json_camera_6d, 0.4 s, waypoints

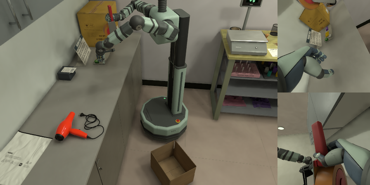R -217 -577 1673, 29 65 -70, -81 -22 -54, 8, tips 29 29 102, 18 54 105, 4 45 104, -10 42 101. L -273 -234 1598, 6 76 65, 41 57 -71, 39, tips 12 -13 104, 18 -65 105, 3 -65 105, -11 -66 102. Base. Camera 1895, -4 -76 -64
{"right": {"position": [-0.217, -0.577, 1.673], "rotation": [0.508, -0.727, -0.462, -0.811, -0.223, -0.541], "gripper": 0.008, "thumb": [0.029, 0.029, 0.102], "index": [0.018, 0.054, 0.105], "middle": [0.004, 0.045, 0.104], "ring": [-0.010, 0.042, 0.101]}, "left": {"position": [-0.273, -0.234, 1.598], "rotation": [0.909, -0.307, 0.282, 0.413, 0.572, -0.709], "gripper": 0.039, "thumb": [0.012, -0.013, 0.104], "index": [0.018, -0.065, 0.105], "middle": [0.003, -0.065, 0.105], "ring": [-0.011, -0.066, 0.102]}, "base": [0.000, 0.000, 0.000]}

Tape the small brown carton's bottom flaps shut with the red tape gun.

{"right": {"position": [-0.185, -0.619, 1.761], "rotation": [0.527, -0.686, -0.502, -0.823, -0.264, -0.503], "gripper": 0.001, "thumb": [0.015, 0.068, 0.075], "index": [0.015, 0.022, 0.087], "middle": [0.004, 0.032, 0.096], "ring": [-0.010, 0.042, 0.101]}, "left": {"position": [-0.273, -0.234, 1.598], "rotation": [0.909, -0.306, 0.282, 0.413, 0.572, -0.708], "gripper": 0.040, "thumb": [0.013, -0.013, 0.104], "index": [0.017, -0.065, 0.105], "middle": [0.004, -0.066, 0.105], "ring": [-0.011, -0.066, 0.102]}, "base": [0.000, 0.000, 0.000]}
